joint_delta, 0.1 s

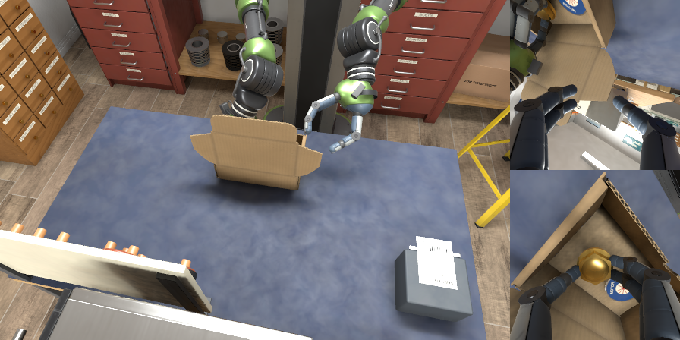R joints -20 14 68 -35 -63 -113, 570 -99 41, -2 1 -100, -82 58 2, 38, tips 0 -28 144, 12 28 146, -12 28 146. L joints -17 -11 101 -42 -44 -43, 579 93 175, 78 -45 -43, 35 89 -29, 52, tips 0 35 145, 12 -34 146, -12 -34 146. Torso joints 782. Base. Camera 1080 101 764, -53 -18 -83, -27 96 -4

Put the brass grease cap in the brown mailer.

R500506463489527522485t500506499i500493498m500494499 L500500500500500500501t500500500i500500500m500500500 B500500500
